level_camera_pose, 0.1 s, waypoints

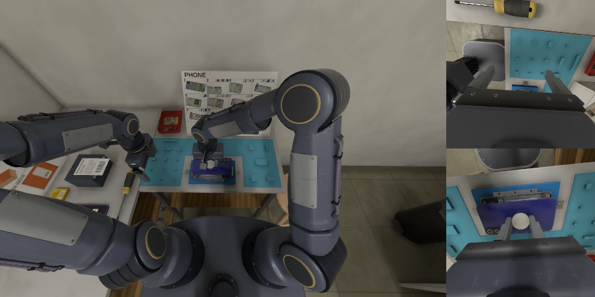R -54 621 341, 0 100 1, -100 0 1, 36. L -271 558 304, 0 100 0, 1 0 100, 110. Base. Head 0 56. Camera 1444, 0 83 56, 100 0 0
R487655335500600501400500501036 L432639326500600500501500600110 B500500500 E500500

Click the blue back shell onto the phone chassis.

R487658333500600500400500501000 L432639326500600500502500600110 B501500500
